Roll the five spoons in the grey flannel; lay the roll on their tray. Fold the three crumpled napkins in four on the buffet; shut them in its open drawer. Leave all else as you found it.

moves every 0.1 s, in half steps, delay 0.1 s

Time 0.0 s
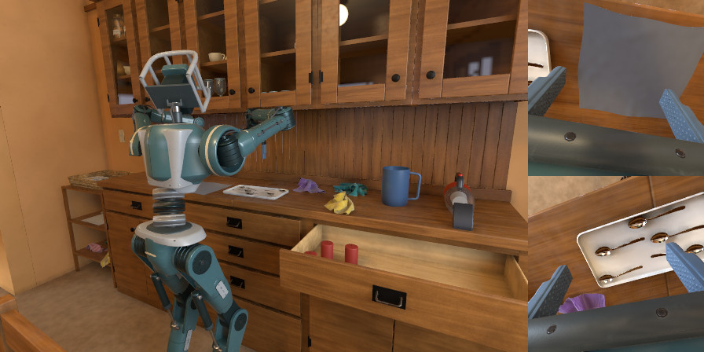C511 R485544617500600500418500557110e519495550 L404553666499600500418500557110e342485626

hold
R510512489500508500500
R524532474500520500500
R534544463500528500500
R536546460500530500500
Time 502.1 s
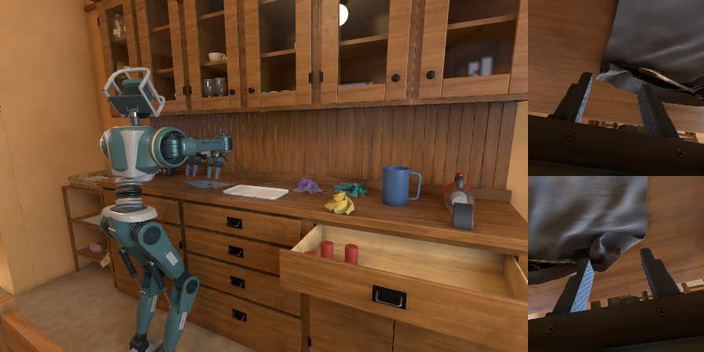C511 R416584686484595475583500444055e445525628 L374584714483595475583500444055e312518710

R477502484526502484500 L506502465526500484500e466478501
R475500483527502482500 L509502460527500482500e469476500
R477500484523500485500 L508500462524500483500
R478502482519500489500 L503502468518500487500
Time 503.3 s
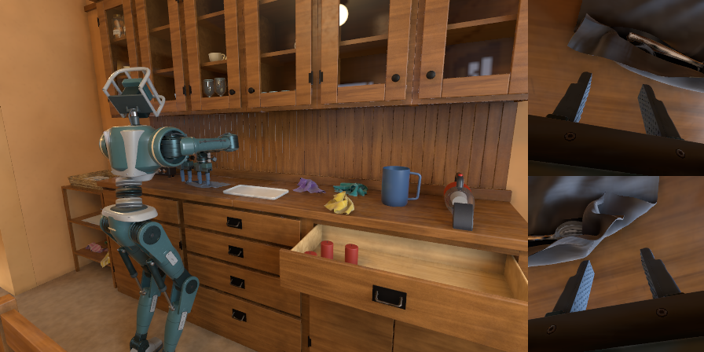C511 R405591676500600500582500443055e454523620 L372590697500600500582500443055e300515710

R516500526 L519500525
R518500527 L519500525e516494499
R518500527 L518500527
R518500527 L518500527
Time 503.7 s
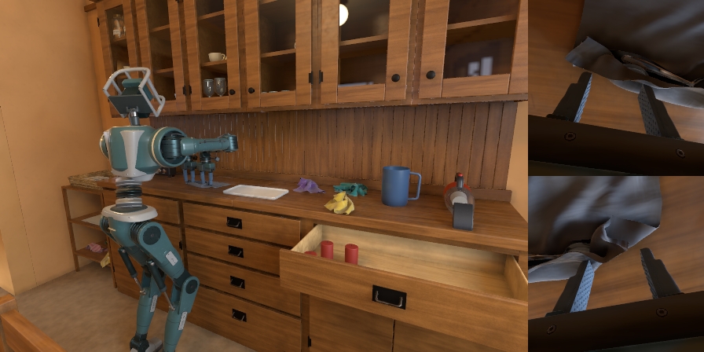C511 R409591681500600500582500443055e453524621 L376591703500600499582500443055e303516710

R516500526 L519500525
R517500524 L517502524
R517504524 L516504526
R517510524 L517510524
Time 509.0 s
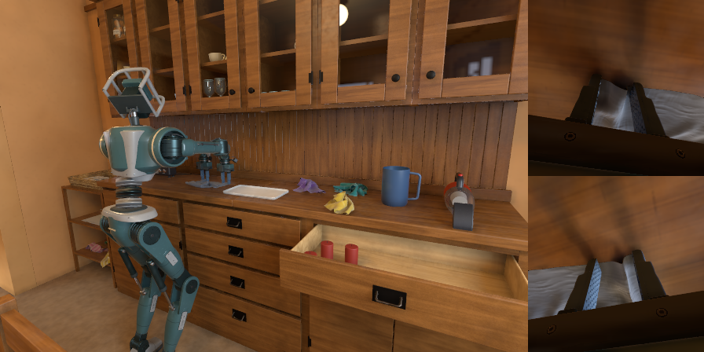C511 R434597707501600501582500443038e439530632 L394597734500600500582500443033e326524707

R496508503498500499494 L504506497
R496506503 L504506497500500500494
R496508503500500500494 L504508497
R494508504 L504508497499500502494
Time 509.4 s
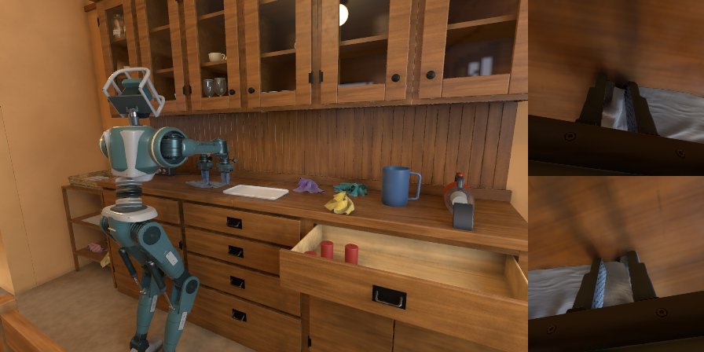C511 R433597707501600500582499443026e437531633 L395597734500600501582500443021e327524706

R496506503500500500494 L504506497
R496508504 L505506498500500500494
R496508504500500500495 L506506496
R494508504 L506508496500500500497
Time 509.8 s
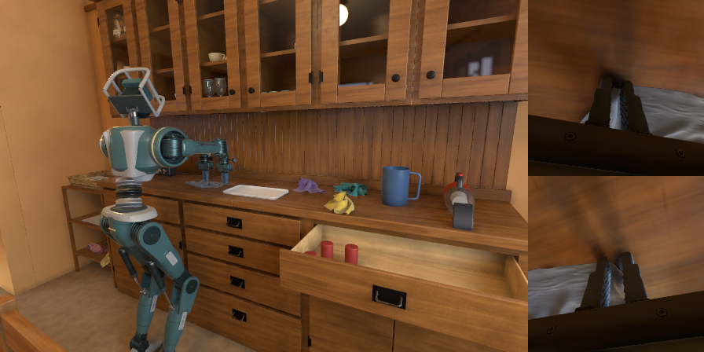C511 R432597708500600500582500443015e437531634 L396597733500600500583500444011e328525706

R495508502500500500497
L503506499
R499508502497500501497
L503508499500500500497
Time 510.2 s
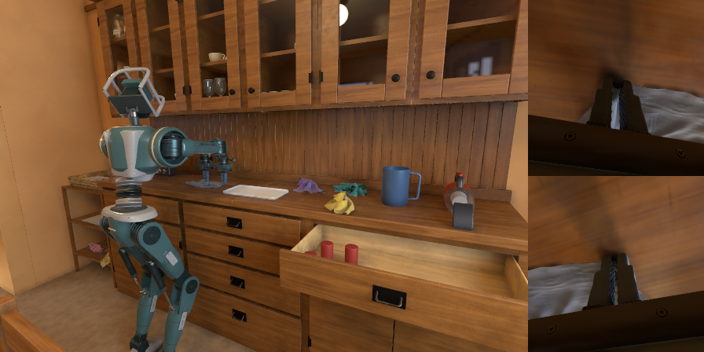C511 R431597708501600501582500443005e436531634 L396597733500600500583500444010e328525706

R500506500500500500500
L500508500500500500497
L500508500500500500504
R500506500500500500504
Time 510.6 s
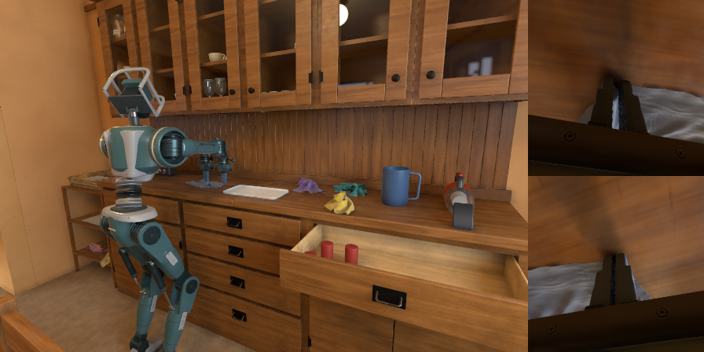C511 R431597709500600500582500443002e435531635 L396597732500600501583500444008e328525706

hold
hold
hold
R501502498 L499502497
R499498497503498499500 L497498496503502499500
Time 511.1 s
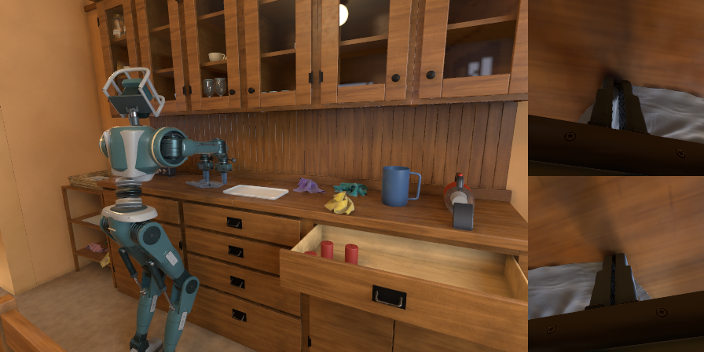C511 R431597709500600500582500443002e436531634 L396597732501600501583500444009e328525706

R497492496504498497500 L496492496504502497500
R496484496504500496500 L494486495505500498500
R494480495507500495500 L494484495506500496497
R495480493507500495500 L495480493507500495500
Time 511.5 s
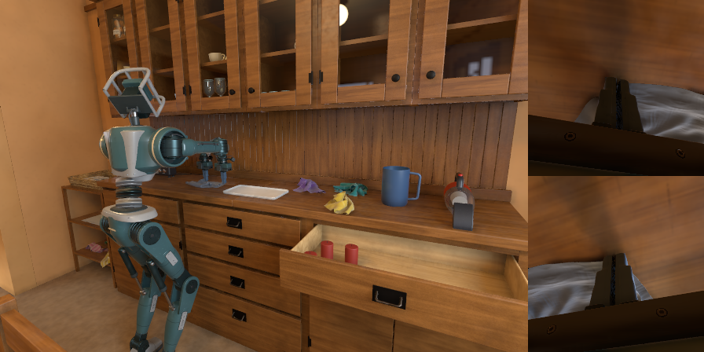C511 R431596708502600503583500444002e439529633 L396596731502600503582500443003e325523707

R494478490510500494500 L494476490510500494500
R494476490510500494500 L492476489510500494500
R495480493509500496500 L493480492507500495500
R496488496506500496500 L496486496504500496504
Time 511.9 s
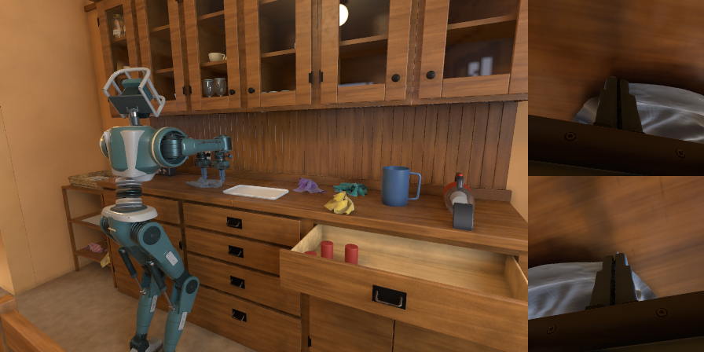C511 R429591706507599510583500444002e444525629 L394591729506599510582501443002e319519709

L497494496504500497500
R500498500
hold
hold
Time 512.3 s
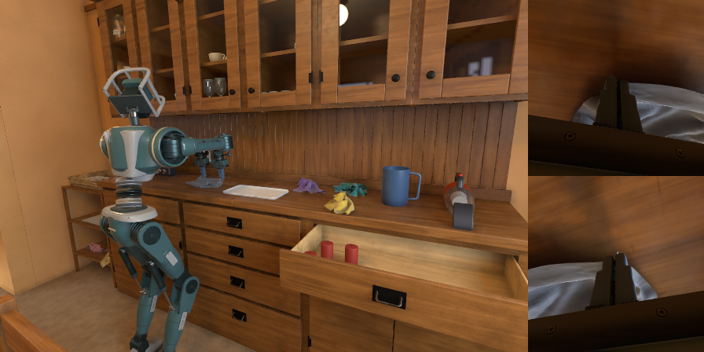C511 R429589705509599513583500444002e446524627 L393589729509599513582500443002e317518709

hold
hold
R497496496501500498500 L498496499501500498500
R495490493504500497500 L494492495504500497500
R493482487509500496500 L490484488507500495500
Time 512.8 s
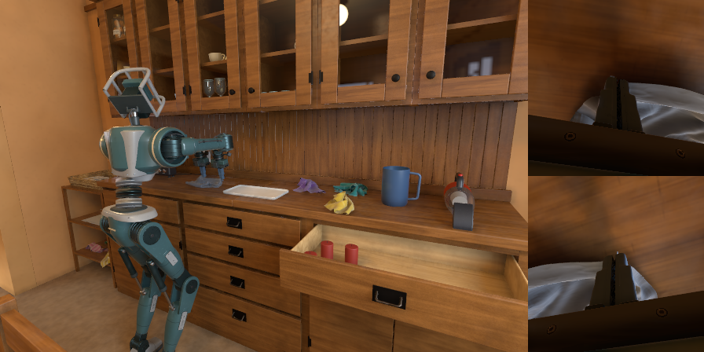C511 R428589705509599513583500444002e446524627 L393588729509599513582500443002e316518709

R489476481511500492500 L486478484511500492500e470474503
R487472478513500491500 L483472480513500491500
R485470477513502491500 L479468478515500492500
R484472474514502489500 L480470477514500489500
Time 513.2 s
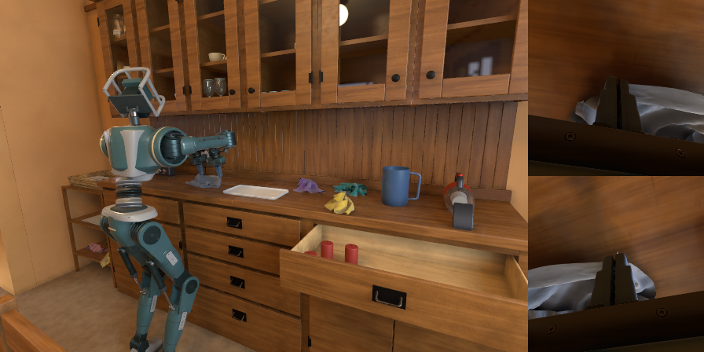C511 R426583701515596522583500444002e451520623 L390583725515596522582500443002e310513710

R484474474514500489500 L479474478514500489500
R481480470514500489500 L477480475516500490500
R482484469517500488500 L476484472516498490500
R480488468517500488500 L474488471516498490500
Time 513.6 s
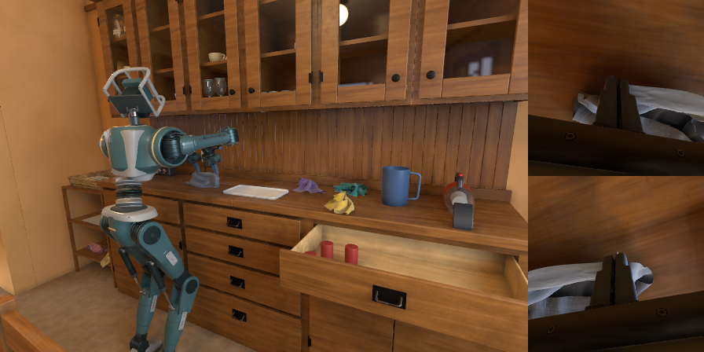C511 R421578695522592533583500444002e454515619 L386578719523592533582500443002e301509710

R480488468515502488500 L472490470518500491500
R480490468515502488500 L471492472518500491500
R480496468515500488500 L472496475518498491500
R480504468516500486500 L473504473519498489500
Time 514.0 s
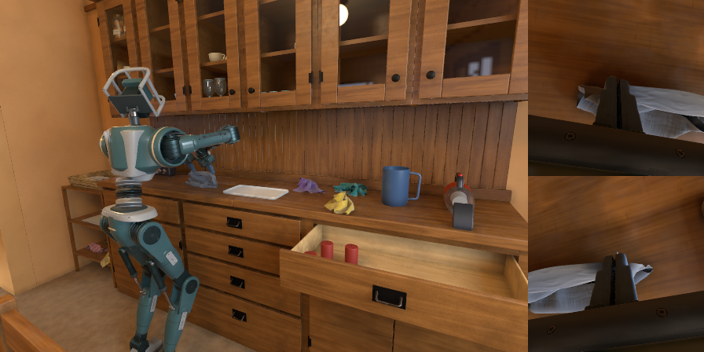C511 R416575689530584545583501444002e456513617 L380575713531584544582500443002e295509709

R483510467516502486500 L473510473519500489500
R483512467516502486500e489504512 L473514473519500489500
R482514469516502486500e487504516 L473514473519498489500
R484520470516502486500 L474520476518498491500e505520503
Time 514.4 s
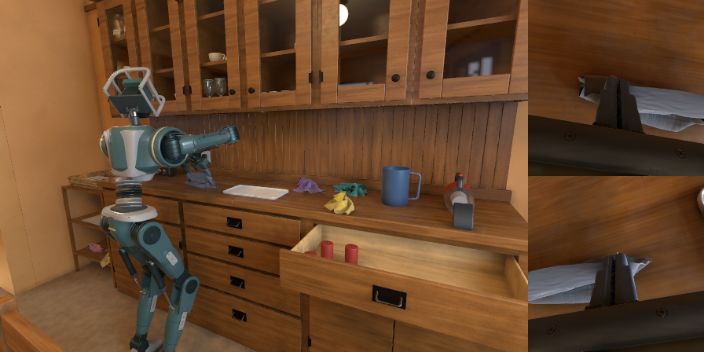C511 R411577682537575555583500444002e455514618 L376577706539574554582499442002e291512709

R487526473515502488500 L477526479518498491500
R488528474515502488500 L479530480518498491500
R488530476515502488500 L479532483518498491500
R491532478515502488500 L481534484517496493500
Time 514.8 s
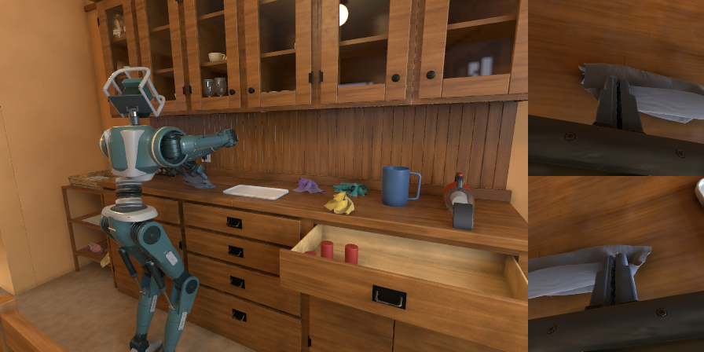C511 R407582676543564564583501444002e452517622 L372582700545564563582499442002e292518710

R492536480515502488500e466522532 L483536485515496492500
R493536483512502490500e461510534 L486536488514498494500e512554499
R496532487509502491500e466514528 L486534493512498495500e498560495
R498526490506504492500e474514521 L489528495509498496500e496548496
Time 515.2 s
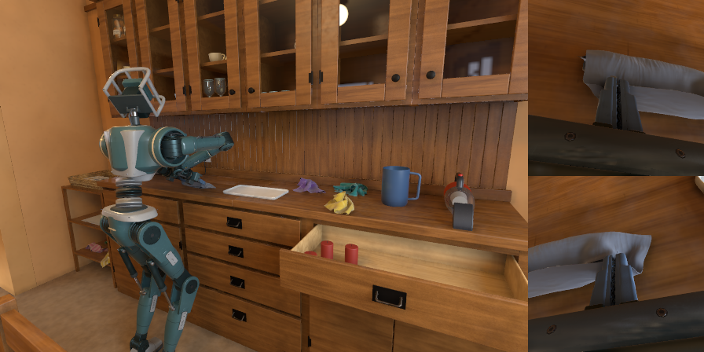C511 R405588673546553571583501445002e445522628 L369588697549554569582499443002e296528710

R501518494e479506514 L492518498507498499500e496534496
Re489500508 L495510502e495520497
R505504498499502497500 Le496510498
hold
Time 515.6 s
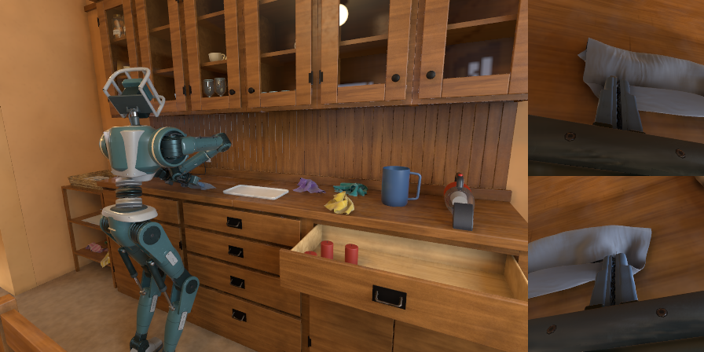C511 R404591672548550572583501444002e441524631 L368591695550550571582499443002e295535709

hold
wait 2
R503506499 L496510504
R501510498 L494514504503496504500
R499512497497502496500 L496514500
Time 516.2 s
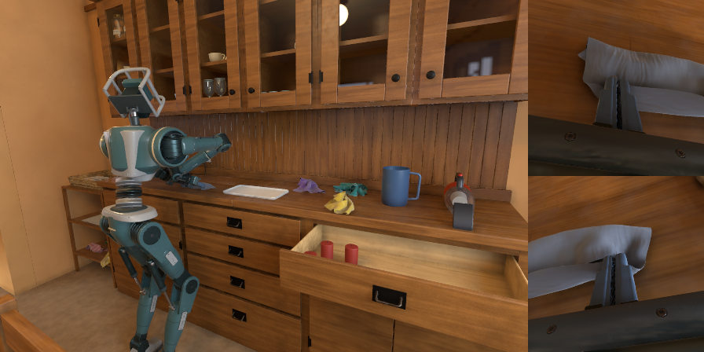C511 R404592672548550572583501444002e441524631 L368592695550550571582499443002e295536709

R496512496 L496514494
R492510494499502497500e483504512 L496512491
R493510492498502499510e479502512 L496512491501500503510
R494510495e487504507 L496510491
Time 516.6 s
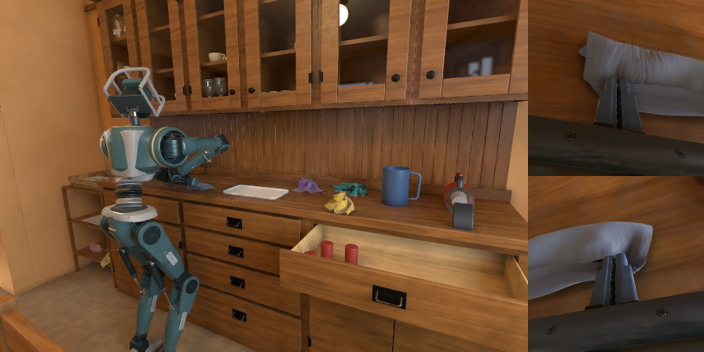C511 R402593671549549572582500443002e439525633 L367594694548549572583500444003e297538709

R496508496498500499514e493504505 L496506494499500502513e497512496
R499502493 L495502497e490508497
R503500490500500500510 L491502500500500500510e487504498
R506502492 L490502502e483504498
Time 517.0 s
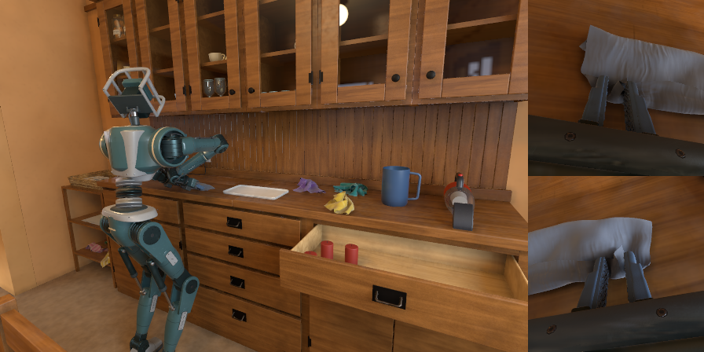C511 R402594669550550571582499443024e437525634 L366595693548550572583501444024e296540708

R508502493500500500511 L489500504500500500512e478506495
R509500491 L488500505e473506495
R509498491500500500507 L488500505500500500508e476506495
R508500493 L488500505e478502495
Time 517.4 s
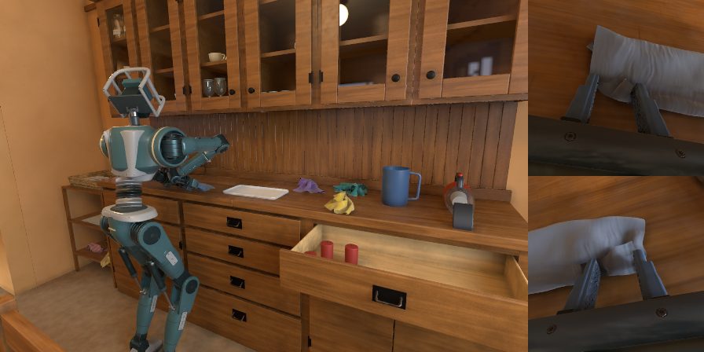C511 R403595667549550571582499443044e438525633 L364595694548550572583501444045e292541708

R508500493 L491500504
R506500492 L492500503
R504498491 L491498500499500502500
R498492490494500504500 L491494496495500506500
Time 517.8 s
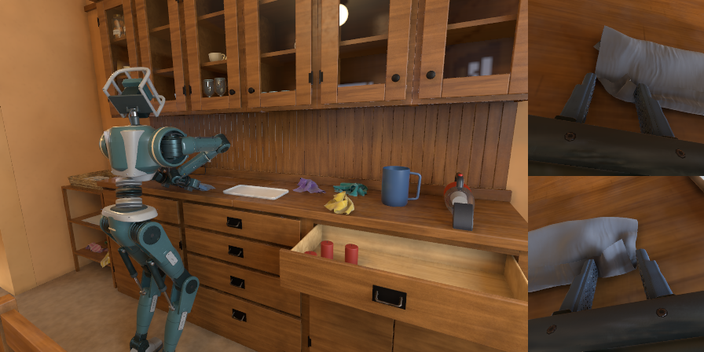C511 R405594665549550571582499443045e440525632 L362595694548550572583501444046e288541707

R493488487487500509500 L493492492489500508500
R492480489479502514500 L496494494
R495478493477500515500 L499498497496500503500
R497484496486500511500
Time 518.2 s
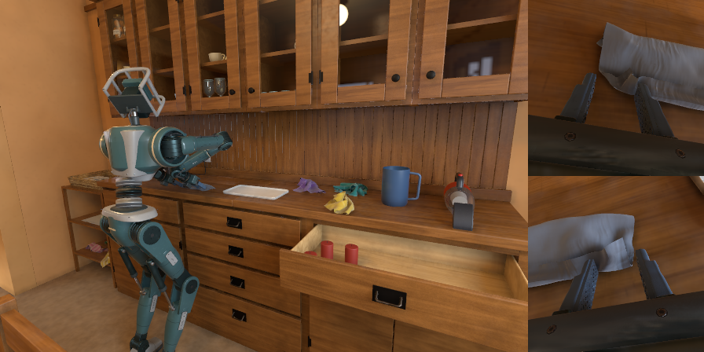C511 R404591663546561564582499443045e443522630 L360593693546556569583501444046e286539707

hold
hold
hold
hold
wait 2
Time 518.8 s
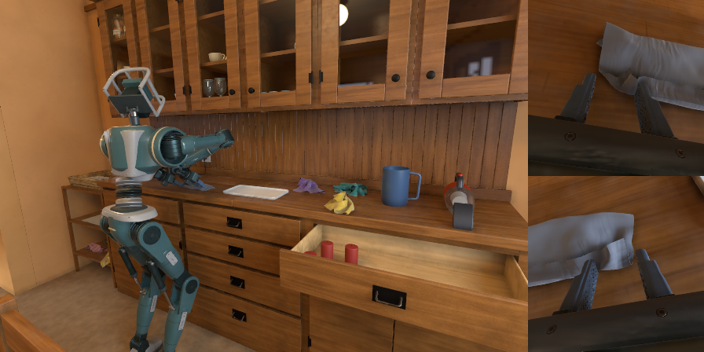C511 R404590663544565562582499443045e446519627 L361593693546556569583501444046e286539707

R499498502497494501520 L500498500500494500530
R499496502497490501500 L499494502497488501500
R501492503496482503500 L499490502495482502500
R500490504494476504500e525464472 L499488502493474501500
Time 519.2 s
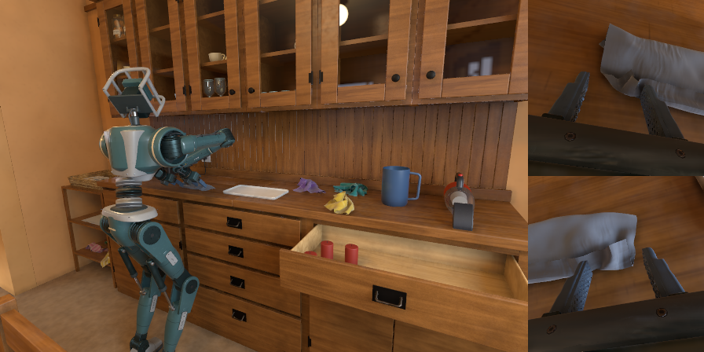C511 R403589663540566563585499447064e447517626 L360592693541557571586501449065e288540707

R502488505491472504500e530456463 L501486503491468500500
R501488507489468504500e536456455 L500484504490466502500
R504488511487468503500e530456454 L503484508485466504500
R504490513485470504500e524454456 L505486512480468504500
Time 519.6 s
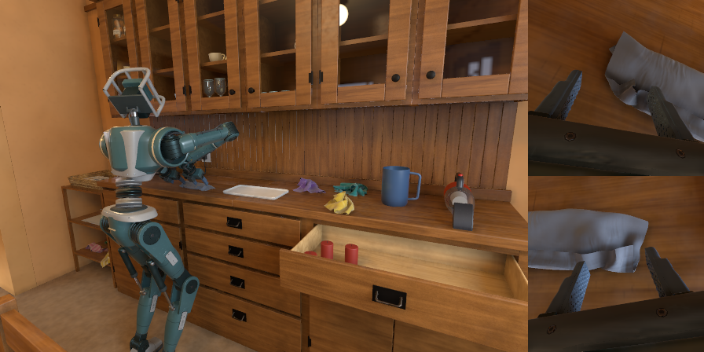C511 R404587665524572565595499467065e453509619 L360589694524563574596499470076e296543708

R506490514483470503500 L506488514479470501500
R506490514481470502500 L506488514479470501500e518484505
R506492514480470504500 L507488513479470503500e521472508
R506492514480470504500e506468470 L509486513479472503500e520468505
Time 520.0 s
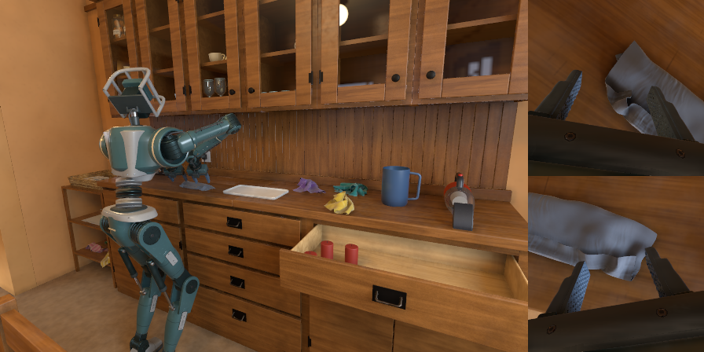C511 R405585668508580559599498490065e457500610 L362587697506574567600498494076e300542708

R506490514481470502500e509480473 L507488513479470501500e515468505
R506492514482468500500e505486482 L508488511479470498500e511466505
R505494516483468498500e498488495 L507490513478472495500e502468505
R504498515483468494500e487484507 L506494514479472494500e494470504
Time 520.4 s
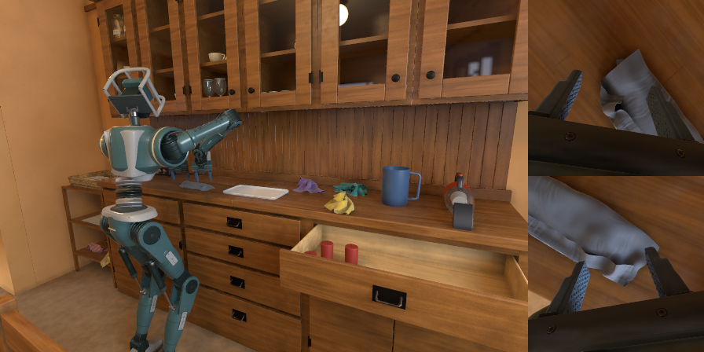C511 R407583671495588548599499513065e458494605 L364584700492584554599499516076e304535710

R503498517481468493500e480482517 L505496516479470492500e491472504
R503498517481468493500 L505498516479470489500e487470503
R504498515481468493500 L508496515479472489500e486476502
R504498513481468493500 L508496515479472492500e486488502
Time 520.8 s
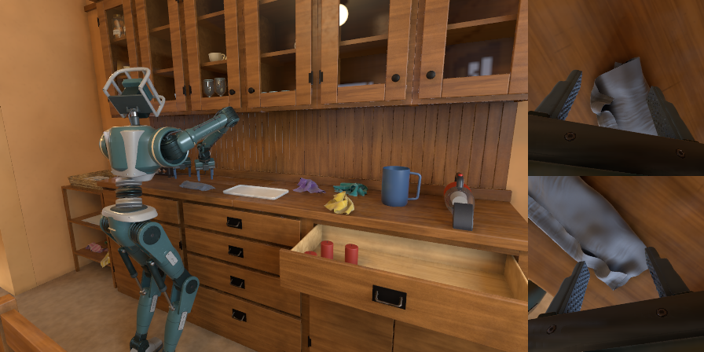C511 R408582675490594534593497536065e455491607 L365583703488592537592497538076e302528710

R505498516482468491500 L508496515479472492500
R505498516482468491500 L508496515479472489500
R504500513482468491500 L507496513480470490500
R504502509482468491500 L506500510483470489500
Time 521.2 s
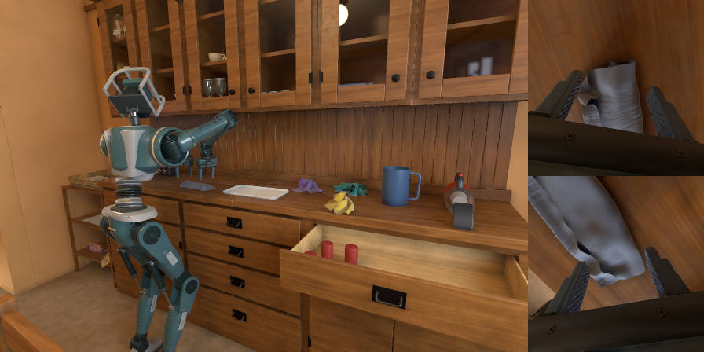C511 R409582678489598518582499557065e454494612 L367582706488597519582498557076e300527710

R504506506486468488500 L508504506484470487500
R504508504488470487500 L507506504487470487500
R505508503488472487500 L506508501488472487500
R505508503490474488500 L504506500488474487500
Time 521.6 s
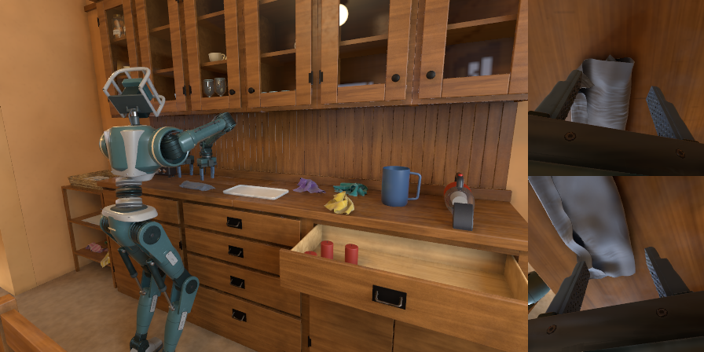C511 R410583680495600505567500575065e450497618 L368583708494600506567499575076e297529710

R504506502493480492500 L504504502492480489500
R502504501496488496500 L504504502495488493500
R502502501499494497500 L503502499
L500500500500498500500
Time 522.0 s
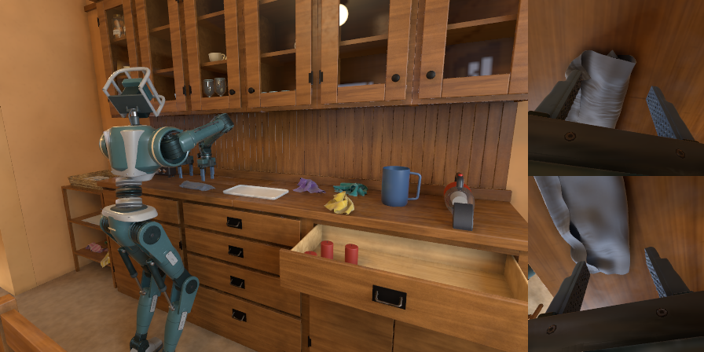C511 R410584680500600500557500582065e447499622 L369584708500600500557500582076e294531710

R500500500500500500500
L500500500
L500500500500500500494
R500504500 L501504498
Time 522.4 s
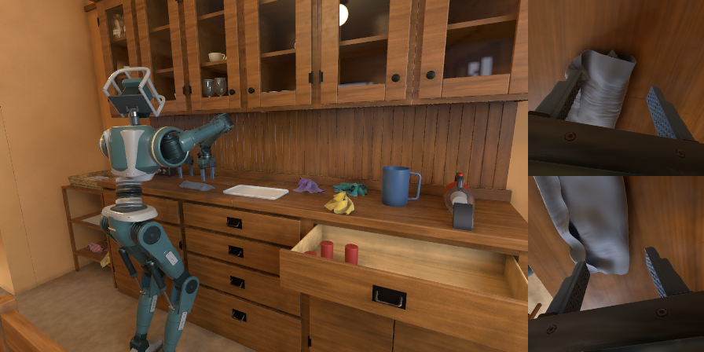C511 R410584680500600500556500583065e447499622 L369584708500600500556500583076e294531710

R501510498 L501510498
R499520497 L499520497500502500500
R499526497 L498528499
R499528497 L496530498
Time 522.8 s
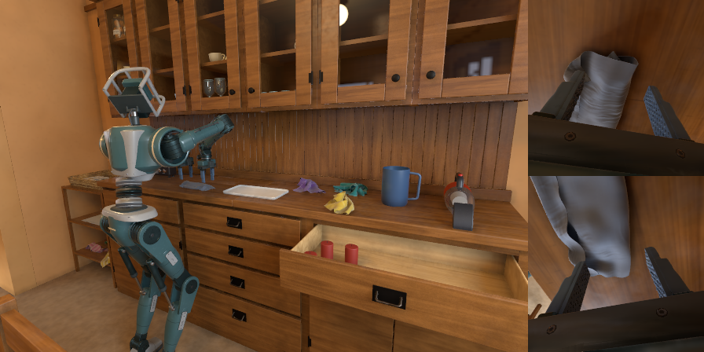C511 R410587680500600500556500583065e447500622 L369587707500600500557500582070e294532710

R499526497500502500500 L498526499
R499522497 L501520498
R500518500e496504504 L500518500
R500518500 L500518500e500502500
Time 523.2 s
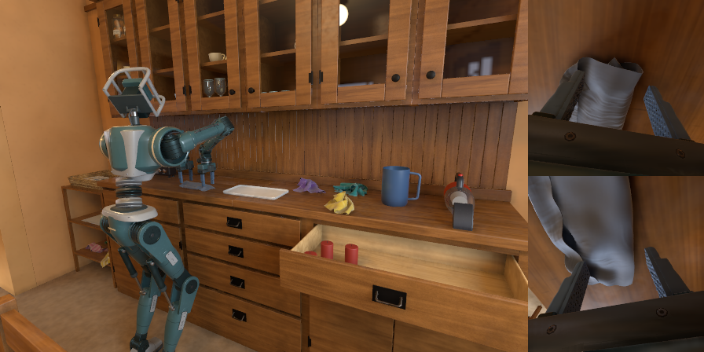C511 R410592679500600500557500582065e447503623 L369592707500600500557500582070e293535709

R500518500 L500518500
R500516500 L500514500
R500512500 L500512500
hold
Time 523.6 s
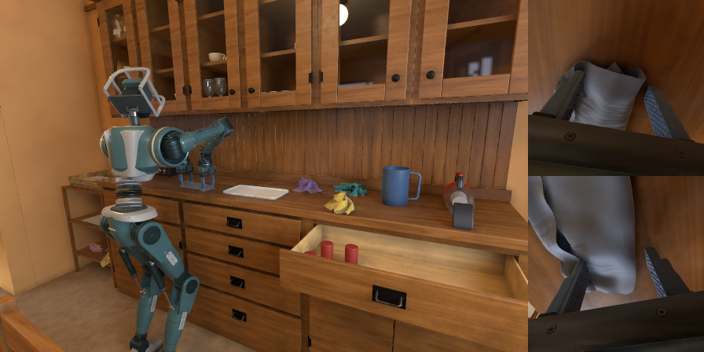C511 R410596679500600500557500582065e446504624 L369596707500600500557500582070e294536709

L500502500
R500500500
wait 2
R500502500 L500502500
hold
R500502500 L500504500
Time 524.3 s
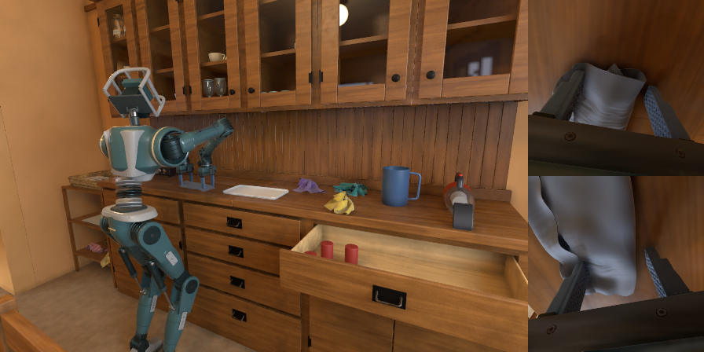C511 R410597679500600500557500582065e446505625 L369597707500600500557500582070e294536709

R500504500
L500502500
R500504500500500500493 L500502500500500500493
hold
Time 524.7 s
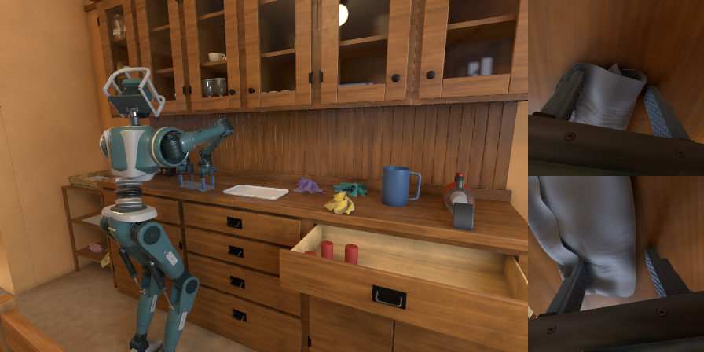C511 R410597679500600500557500582065e446505625 L369597707500600500557500582070e294536709

R500502500 L500502500500500500492
hold
hold
hold
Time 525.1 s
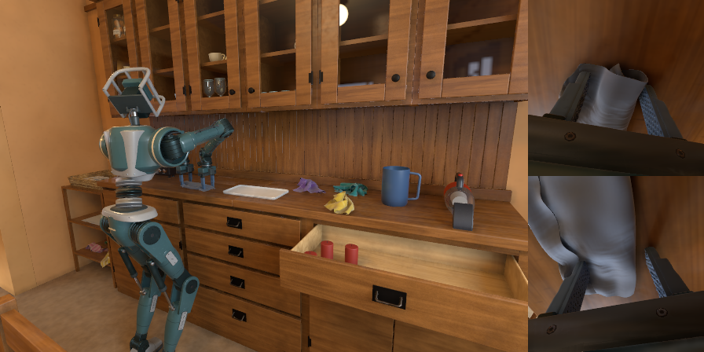C511 R410597679500600500557500582062e446505625 L369597707500600500557500582059e294537709

R500502500500500500493 L500502500500500500493
hold
R502502501500500500493 L502502501500500500493
hold
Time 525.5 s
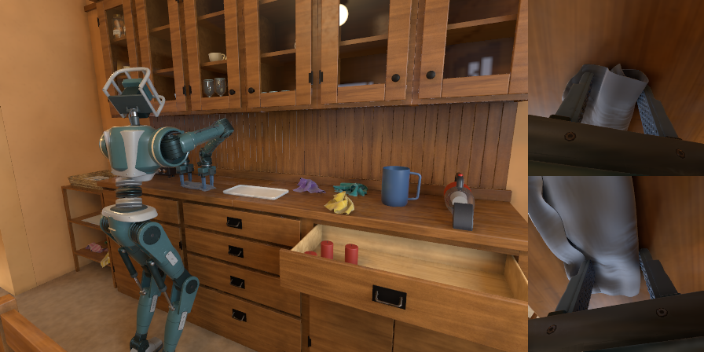C511 R410597679500600499557501582047e446505625 L369597707500600500557500582048e294537709

hold
L499502502
R500504500500500500493 L499502502500500500493
hold
hold
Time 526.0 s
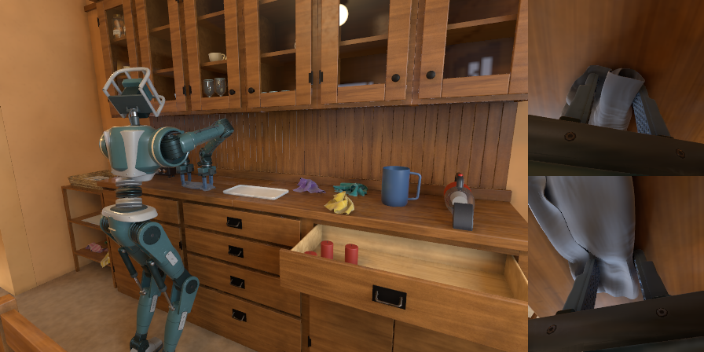C511 R410597679500600499557501582038e446505625 L369597707500600500557500582038e294537709

R501502503
hold
hold
R500502500
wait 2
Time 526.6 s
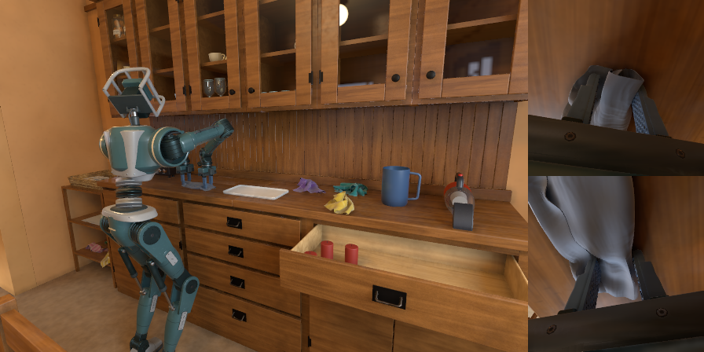C511 R410597679500600499557501582038e446505625 L369597707500600499557501582038e294537709

hold
R500504500
hold
R500502500
hold
L500504500
L500502500
hold
R500504500
hold
R500502500
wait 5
R500504500
hold
R500502500
hold
hold
hold
hold
R500504500
hold
R500502500
hold
hold
hold
R500504500
hold
R500502500
hold
hold
hold
hold
R500504500
hold
R500502500
hold
hold
R500504500501500498493 L500502500502500501493
hold
R500502500500500500500 L502502501500500500497
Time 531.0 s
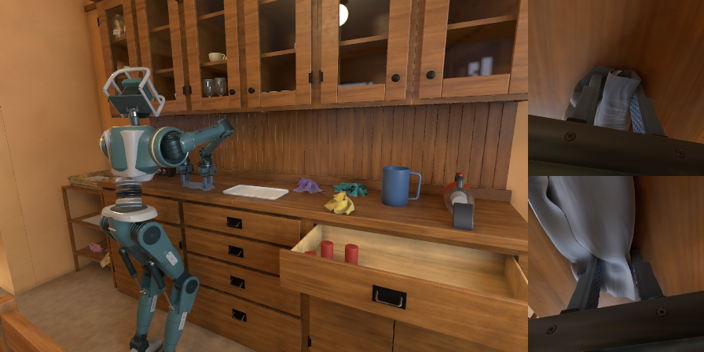C511 R410597679500600500557500582031e446505625 L369597707500600500557500582031e294537709

hold
R502502501500500500493 L501502503501500498493
hold
hold
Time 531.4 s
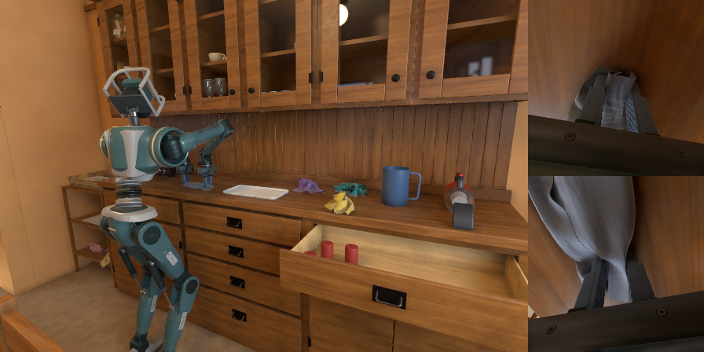C511 R410597679500600499557501582024e446505625 L369597707500600500557500582023e294537709

R499504502
hold
R502502501
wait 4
R500504500
hold
R500502500
hold
hold
hold
R500504500
hold
hold
hold
R500502500
hold
hold
hold
R500504500500500500493 L500502500500500500493
hold
hold
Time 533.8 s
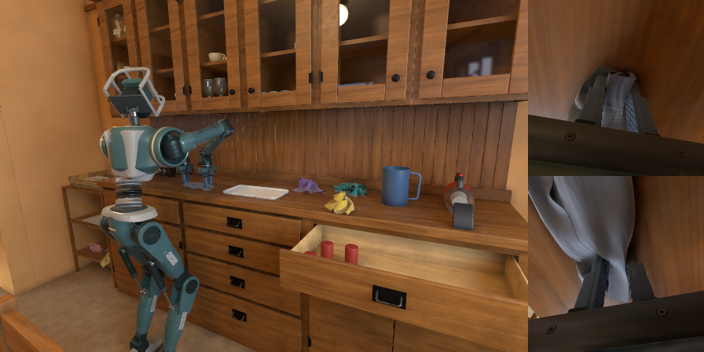C511 R410597679500600500557501582022e447505625 L369597707500600500557500582020e294537709

R502502501
R502502501500500500497
R501504503500500500491
L499502502500500500493
